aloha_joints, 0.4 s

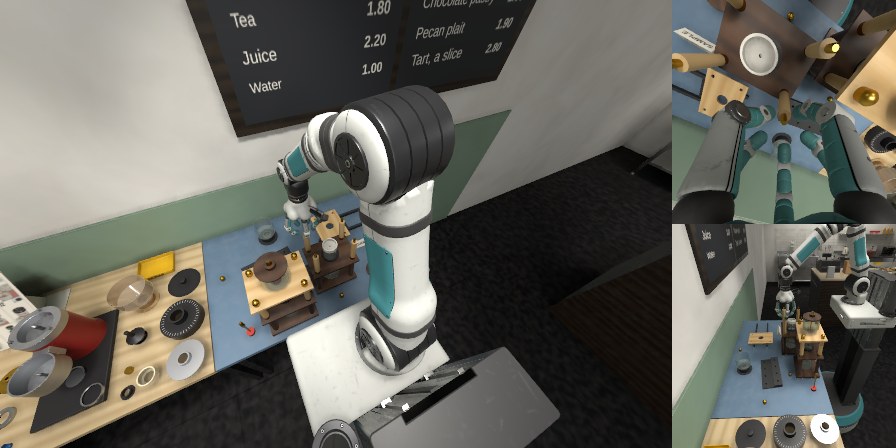R joints -7 13 120 0 47 -58, 496 54 336, -1 0 -100, 42 91 0, 43, tips 0 -30 148, 29 -10 148, 18 24 148, -17 24 148, -29 -9 148. Torso joints 852. Base. Head -25 52. Camera 10 156 972, 56 -26 -79, -42 -91 0
[-0.121, 0.223, 2.096, 0.000, 0.827, -1.021, 0.27, 0.000, -0.030, 0.148, 0.029, -0.010, 0.148, 0.018, 0.024, 0.148, -0.017, 0.024, 0.148, -0.029, -0.009, 0.148, 0.852, 0.000, 0.000, 0.000, -0.436, 0.907]

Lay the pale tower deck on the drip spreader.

[-0.121, 0.223, 2.096, 0.000, 0.826, -1.021, 1.00, 0.000, -0.090, 0.147, 0.111, -0.036, 0.131, 0.053, 0.073, 0.147, -0.053, 0.073, 0.147, -0.111, -0.036, 0.130, 0.852, 0.000, 0.000, 0.000, -0.436, 0.907]
